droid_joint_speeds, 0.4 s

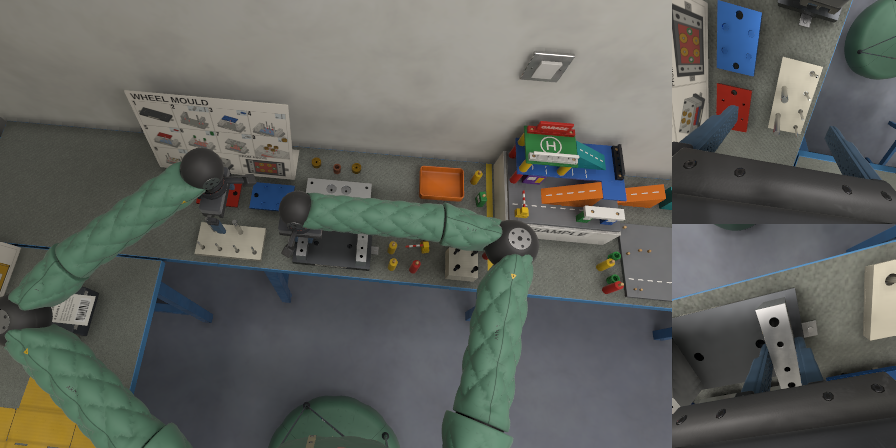R joints 93 22 -90 106 92 -90 90, 685 83 55, 0 0 -100, 10 99 0, 28. L joints 97 54 -79 110 -81 104 -38, 716 270 201, 0 0 -100, -99 10 0, 110. Torso joints 497. Base. Camera 280 -7 1248, 35 0 -94, 0 -100 0

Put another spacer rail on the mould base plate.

[0.00, 0.00, 0.00, 0.00, 0.00, 0.00, 0.00, 0.60, 0.00, 0.00, 0.00, 0.00, 0.01, 0.00, 0.00, 0.53, 0.000, 0.000, 0.000, 0.000]
